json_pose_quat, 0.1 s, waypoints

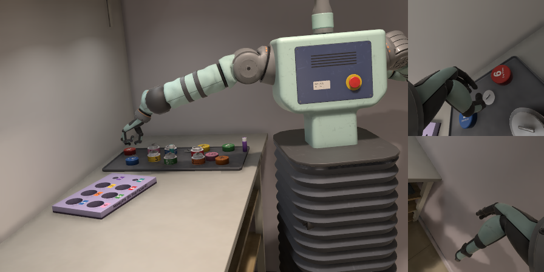R 379 -136 163, -1 0 -100, 100 0 -1, 81, tips 13 -10 103, 18 89 104, 3 90 105. L 390 660 53, 0 0 -100, 1 -100 0, 5, tips 15 -27 90, 15 -52 92, 5 -36 62. Base. Camera -1451 465 544, 97 -5 -25, -7 -99 -8
{"right": {"position": [0.379, -0.136, 0.163], "rotation": [0.001, -0.707, -0.707, 0.002], "gripper": 0.081, "thumb": [0.013, -0.010, 0.103], "index": [0.018, 0.089, 0.104], "middle": [0.003, 0.090, 0.105]}, "left": {"position": [0.390, 0.660, 0.053], "rotation": [0.002, 1.000, 0.004, 0.002], "gripper": 0.005, "thumb": [0.015, -0.027, 0.090], "index": [0.015, -0.052, 0.092], "middle": [0.005, -0.036, 0.062]}, "base": [0.000, 0.000, 0.000]}

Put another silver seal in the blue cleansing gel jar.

{"right": {"rotation": [0.000, -0.707, -0.707, 0.001]}, "left": {"position": [0.388, 0.664, 0.053], "rotation": [-0.001, 1.000, 0.024, -0.001], "thumb": [0.014, -0.027, 0.091], "middle": [0.005, -0.037, 0.062]}}
